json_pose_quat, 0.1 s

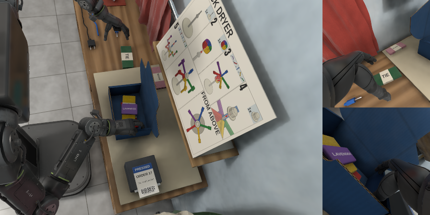R 438 -87 71, 42 -9 -90, 91 11 41, 70, tips 13 -2 104, 20 81 105, 5 80 105, -8 33 55, -18 33 50. L 429 336 131, 5 -37 -93, -100 0 -5, 81, tips 12 10 103, 20 -89 104, 5 -89 105, -8 -34 55, -18 -32 50. Base. Camera 306 -408 1056, 25 37 -90, 96 -20 18
{"right": {"position": [0.438, -0.087, 0.071], "rotation": [0.188, 0.659, 0.719, 0.111], "gripper": 0.070, "thumb": [0.013, -0.002, 0.104], "index": [0.020, 0.081, 0.105], "middle": [0.005, 0.080, 0.105], "ring": [-0.008, 0.033, 0.055], "little": [-0.018, 0.033, 0.050]}, "left": {"position": [0.429, 0.336, 0.131], "rotation": [0.117, 0.689, -0.699, 0.153], "gripper": 0.081, "thumb": [0.012, 0.010, 0.103], "index": [0.020, -0.089, 0.104], "middle": [0.005, -0.089, 0.105], "ring": [-0.008, -0.034, 0.055], "little": [-0.018, -0.032, 0.050]}, "base": [0.000, 0.000, 0.000]}

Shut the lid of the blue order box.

{"right": {"position": [0.435, -0.119, 0.071], "rotation": [0.187, 0.653, 0.725, 0.112], "thumb": [0.011, -0.002, 0.104], "ring": [-0.008, 0.033, 0.056]}, "left": {"position": [0.437, 0.333, 0.120], "rotation": [0.116, 0.690, -0.699, 0.150], "little": [-0.018, -0.033, 0.050]}}
